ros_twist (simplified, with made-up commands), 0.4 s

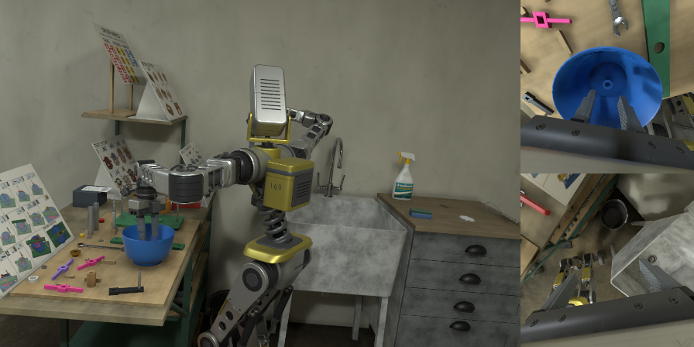R 308 -349 298, 0 0 -100, 0 -100 0, 110. L 199 402 99, -11 0 -99, 0 -100 0, 40. Base. Camera -757 1244 580, 54 -82 -20, -82 -56 9

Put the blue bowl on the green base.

right_twist: {linear: {x: 0.000, y: 0.000, z: 0.000}, angular: {x: 0.00, y: 0.00, z: 0.00}}
right_gripper: {position: 0.110}
left_twist: {linear: {x: -0.001, y: 0.000, z: -0.138}, angular: {x: 0.00, y: 0.00, z: 0.00}}
left_gripper: {position: 0.040}
cmd_vel: {linear: {x: 0.000, y: 0.000}, angular: {z: 0.000}}
